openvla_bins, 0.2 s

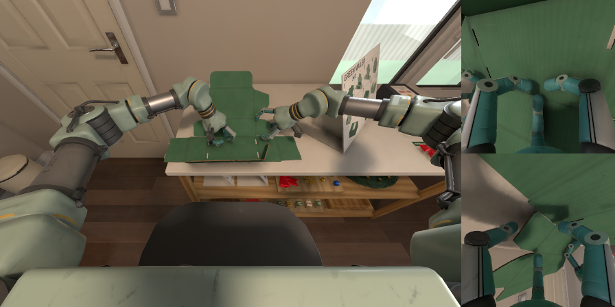R 146 -118 668, -53 17 83, -81 19 -55, 74, tips 0 -45 147, 39 22 146, -39 22 147. L -18 -58 656, 40 57 72, -80 59 -3, 22, tips 0 19 132, 16 -9 132, -16 -10 133. Base. Head 0 52. Camera 492, 0 -62 -79

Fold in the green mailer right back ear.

119 134 114 128 128 128 132 128 128 128 128 128 128 128 128 128 128 128 128 128 128 128 47 128 128 128 128 128 128 128 128 128 128 128 128 128 128
